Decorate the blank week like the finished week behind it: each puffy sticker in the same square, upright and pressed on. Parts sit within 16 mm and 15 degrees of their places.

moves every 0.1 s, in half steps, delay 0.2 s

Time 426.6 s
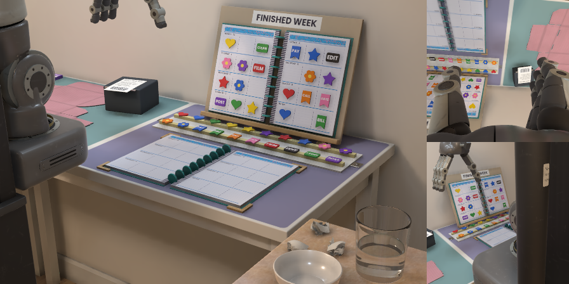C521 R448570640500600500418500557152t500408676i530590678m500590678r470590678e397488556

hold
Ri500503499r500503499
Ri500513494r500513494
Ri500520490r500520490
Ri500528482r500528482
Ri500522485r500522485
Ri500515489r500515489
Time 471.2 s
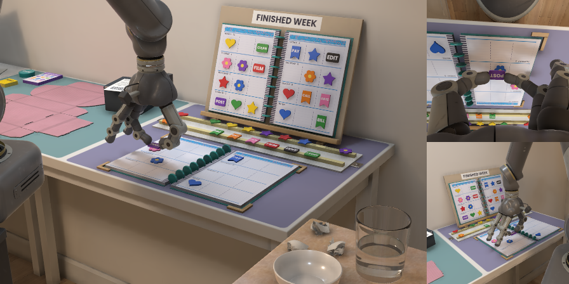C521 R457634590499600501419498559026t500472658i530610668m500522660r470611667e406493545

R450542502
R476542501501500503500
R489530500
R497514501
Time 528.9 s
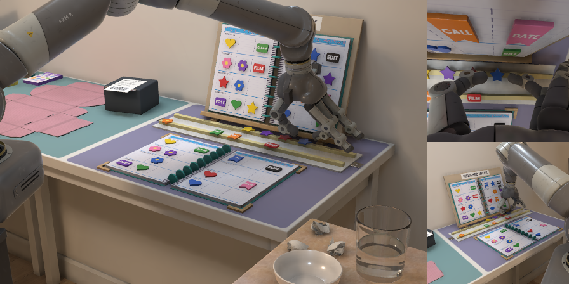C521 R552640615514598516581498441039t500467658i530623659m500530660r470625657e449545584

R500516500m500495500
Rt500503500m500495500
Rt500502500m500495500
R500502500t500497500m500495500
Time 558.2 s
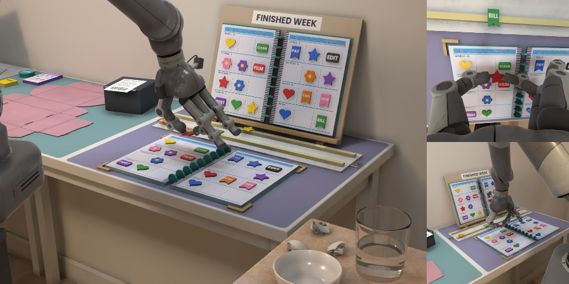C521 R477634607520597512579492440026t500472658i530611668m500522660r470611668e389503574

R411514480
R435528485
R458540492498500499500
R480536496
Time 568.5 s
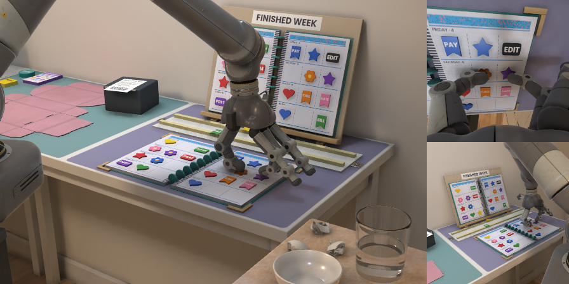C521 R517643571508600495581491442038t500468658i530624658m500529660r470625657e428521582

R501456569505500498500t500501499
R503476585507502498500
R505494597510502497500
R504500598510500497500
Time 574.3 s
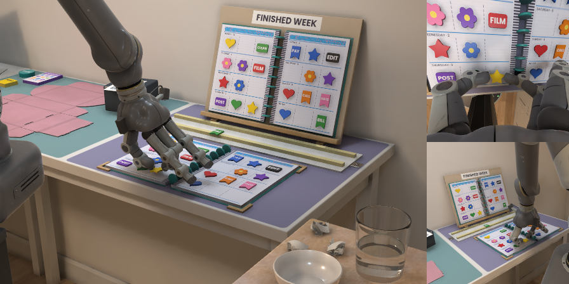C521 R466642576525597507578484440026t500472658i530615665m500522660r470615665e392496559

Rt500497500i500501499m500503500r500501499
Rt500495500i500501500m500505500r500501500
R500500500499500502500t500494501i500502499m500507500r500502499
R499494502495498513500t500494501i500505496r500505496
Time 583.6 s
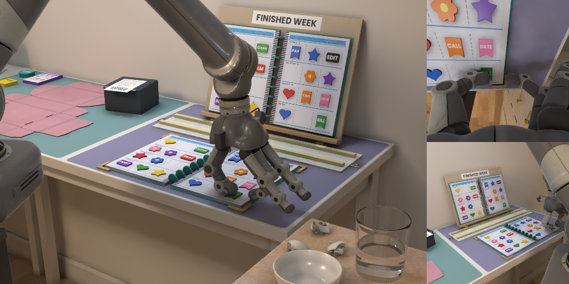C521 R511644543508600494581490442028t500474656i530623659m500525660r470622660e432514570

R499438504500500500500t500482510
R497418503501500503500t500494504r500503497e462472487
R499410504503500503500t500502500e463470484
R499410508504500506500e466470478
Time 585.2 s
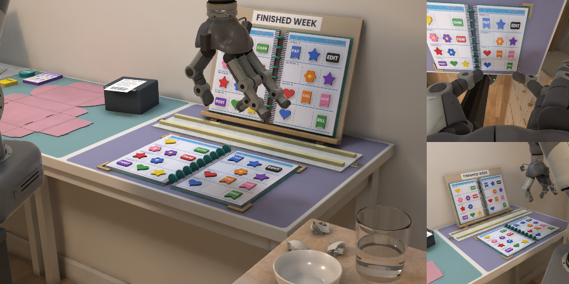C521 R502602567501600500581499441059t500458666i530623658m500541669r470615665e408500564

hold
Rr500505496
Rr500505496
Rr500505496
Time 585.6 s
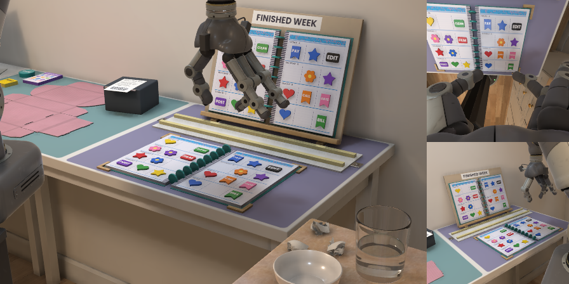C521 R502602567501600500581500441059t500458666i530623658m500541669r470618663e408500564

Rr500505496
hold
hold
hold
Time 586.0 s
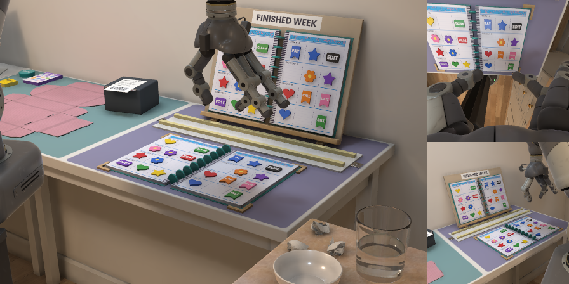C521 R502602567501600500581500441059t500458666i530623658m500541669r470623658e408500564

Rr500502498
hold
hold
hold
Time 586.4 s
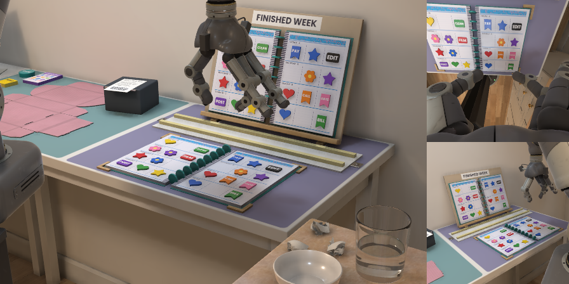C521 R502602567501600500581500441059t500458666i530623658m500541669r470623659e408500564

Rr500503497
hold
hold
hold
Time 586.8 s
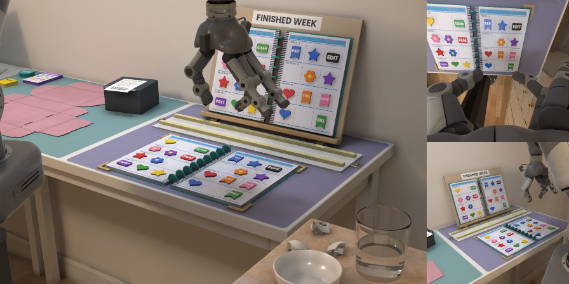C521 R502602567501600500581500441059t500458666i530623658m500541669r470623659e408500564

done
